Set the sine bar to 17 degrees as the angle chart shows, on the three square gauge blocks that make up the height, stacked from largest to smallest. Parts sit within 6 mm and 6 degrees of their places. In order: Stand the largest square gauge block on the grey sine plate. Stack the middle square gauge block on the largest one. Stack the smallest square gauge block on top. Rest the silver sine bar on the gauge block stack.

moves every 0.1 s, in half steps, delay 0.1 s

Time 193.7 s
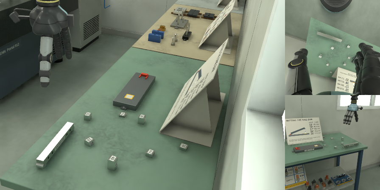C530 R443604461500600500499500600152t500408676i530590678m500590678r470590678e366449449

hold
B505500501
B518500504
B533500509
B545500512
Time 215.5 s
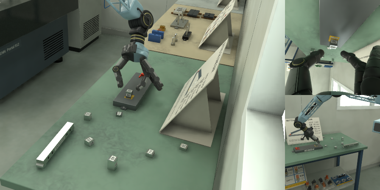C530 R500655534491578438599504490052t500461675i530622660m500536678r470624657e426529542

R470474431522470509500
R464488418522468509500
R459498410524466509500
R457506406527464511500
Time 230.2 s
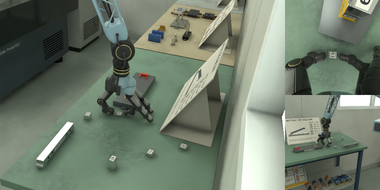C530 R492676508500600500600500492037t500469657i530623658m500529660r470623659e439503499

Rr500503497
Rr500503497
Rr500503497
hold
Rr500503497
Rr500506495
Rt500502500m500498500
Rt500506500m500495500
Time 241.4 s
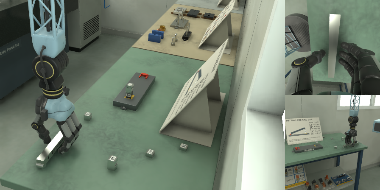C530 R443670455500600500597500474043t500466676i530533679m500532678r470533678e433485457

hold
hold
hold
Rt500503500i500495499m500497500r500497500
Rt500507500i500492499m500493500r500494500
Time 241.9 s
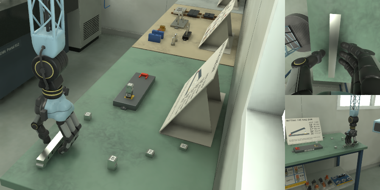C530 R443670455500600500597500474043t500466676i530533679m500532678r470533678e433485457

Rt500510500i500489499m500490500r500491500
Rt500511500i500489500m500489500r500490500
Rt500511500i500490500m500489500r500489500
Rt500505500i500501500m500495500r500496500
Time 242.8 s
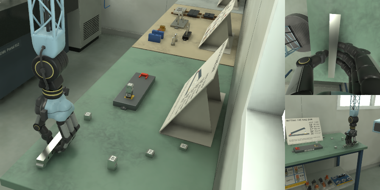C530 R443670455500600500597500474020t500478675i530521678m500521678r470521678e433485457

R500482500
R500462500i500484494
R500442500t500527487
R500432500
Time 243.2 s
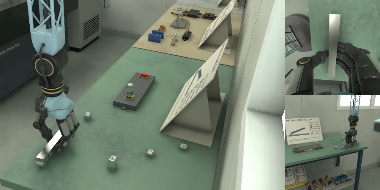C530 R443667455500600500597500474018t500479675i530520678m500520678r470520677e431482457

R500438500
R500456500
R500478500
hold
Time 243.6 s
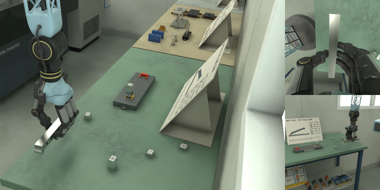C530 R443655455500600500597500474018t500479675i530520678m500520678r470520677e423472458

hold
hold
R511490515500498500500
R522486531500492500500
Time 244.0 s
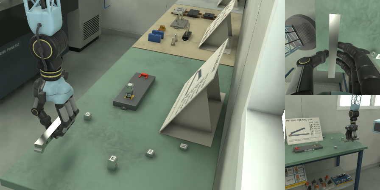C530 R443655455500600500597500474018t500479675i530520678m500520678r470520677e423471459

R528482543502474504500
R528482543502456506500
R530482541502448508500
R530482545502446508500
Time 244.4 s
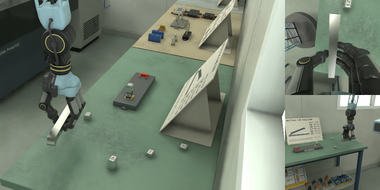C530 R448653462498600501599502488018t500479675i530520678m500520678r470520677e422471464

R532482546502446506500
R530482543502448506500
R530482543502448508500
R530482543502448508500
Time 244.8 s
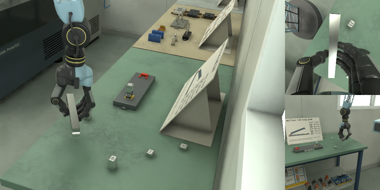C530 R455650473492600500594508532018t500479675i530520678m500520678r470520677e423471467

R530482545502448508500
R530482545502448508500
R532482544502448506500
R532482544502448506500
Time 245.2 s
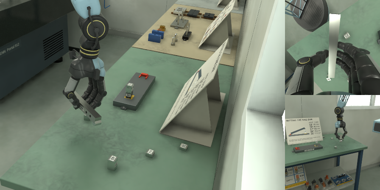C530 R462647482486599497574513566018t500479675i530520678m500520678r470520677e425473468

R530482545502448508500
R528482545502448508500
R530482545502448508500
R530482545502448508500
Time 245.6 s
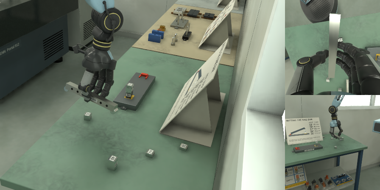C530 R468644492483598492541514590018t500479675i530520678m500520678r470520677e427476470

R530484545502448508500
R530482545502448506500
R528482545502448506500
R528482547502448508500
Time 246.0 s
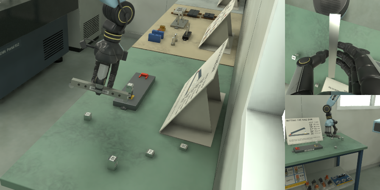C530 R475641501481597487502514599018t500479675i530520678m500520678r470520677e430481472

R530484547502448508500
R530486545502448508500
R528488545502448506500
R528490547502448506500
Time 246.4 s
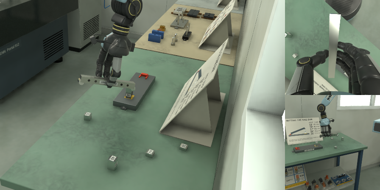C530 R481639511482596481463511592018t500479675i530520678m500520678r470520677e433486475

R528492547502448508500
R530494547502448508500
R530496545502448506500
R528498547502448506500
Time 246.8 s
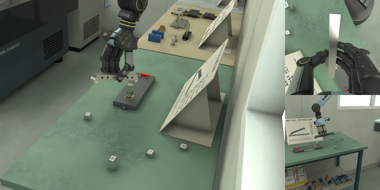C530 R488638520484596476429506571018t500479675i530520678m500520678r470520677e437492479

R528502547502448506500
R530506547502450506500
R533514550502466504500
R535520556502482502500
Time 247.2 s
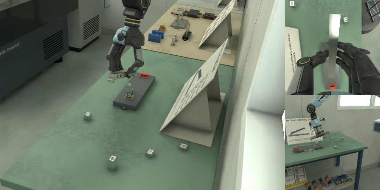C530 R495640530489596473408501538018t500479675i530520678m500520678r470520677e440499485

R531522551
R524518539
R513508519
R504498508
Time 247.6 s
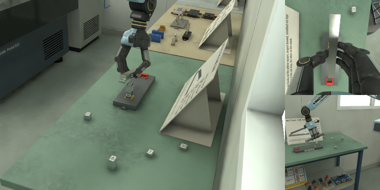C530 R501645541490596473405499531018t500479675i530520678m500520678r470520677e443510492

R500494502500500498500
hold
hold
hold
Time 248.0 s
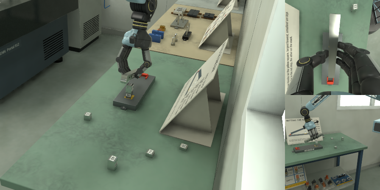C530 R502646542491596472405500531018t500479675i530520678m500520678r470520677e443511493

hold
hold
hold
R500492498
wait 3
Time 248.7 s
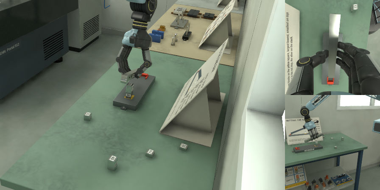C530 R502646541491596473405500531018t500479675i530520678m500520678r470520677e443511493

R503498514
R508502530
R512508545
R517510553
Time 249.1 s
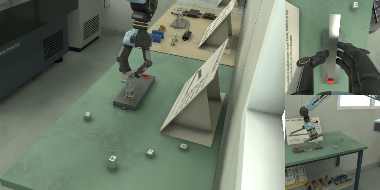C530 R503646543491596473405500531018t500479675i530520678m500520678r470520677e444513495

R517516553
R517520549
R512524535
R507522522
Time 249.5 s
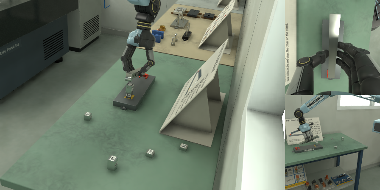C530 R507651555490596473405499531018t500479675i530520678m500520678r470520677e444523504

R504516508
R502508504500500498500
R500500502
R498498500
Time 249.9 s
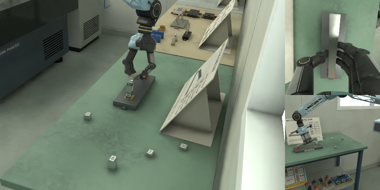C530 R508656558491596472405500531018t500479675i530520678m500520678r470520677e444529508

hold
hold
hold
R498494502
hold
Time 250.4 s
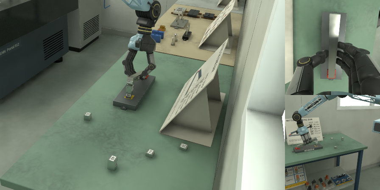C530 R508657559491596472405500531018t500479675i530520678m500520678r470520677e444529508

hold
hold
R500498498t500514495i500491497m500491497r500492497
Rt500501500i500499500m500499500r500499500
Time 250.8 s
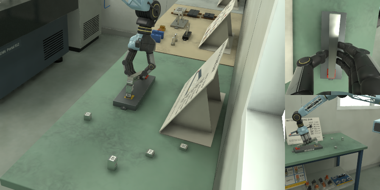C530 R508657559491596472405500531018t500479675i530520678m500520678r470520677e444529508

Rt500499500i500501500m500501500r500501500
R500494500
R500484504t500500499i500501499m500501499r500501499
R500470508i500501500r500501500
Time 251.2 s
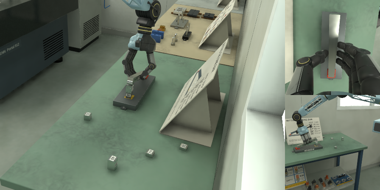C530 R508656559491596472405500531022t500477676i530522678m500522678r470522678e444529508

R503448512t500496500i500505500m500505500r500505500
R503428510t500491500i500508500m500509500r500509500
R498414492t500488500i500511500m500511500r500511500
R490410470t500487500i500511500m500511500r500512500e494432462
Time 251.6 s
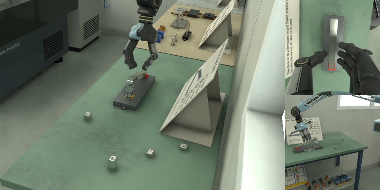C530 R508644561491596472405500531034t500471676i530528678m500528678r470528677e443523508

R486414457t500488500i500511500m500511500r500511500
R485424451r500507500
R486440459m500504500
R490458470
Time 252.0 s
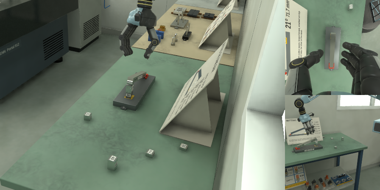C530 R506626552492596473405501531058t500459675i530540678m500540678r470540678e440506499

R497480484
hold
R500500500
hold
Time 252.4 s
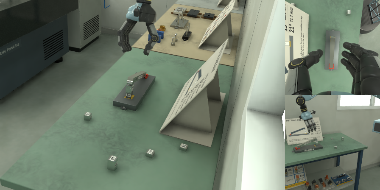C530 R505622549491596473405500531059t500458675i530540678m500540678r470540678e439501495

hold
hold
hold
hold
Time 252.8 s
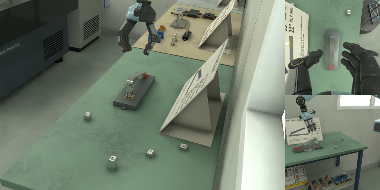C530 R505622549491596472405500531059t500458675i530540678m500540678r470540678e439501495

hold
hold
hold
hold
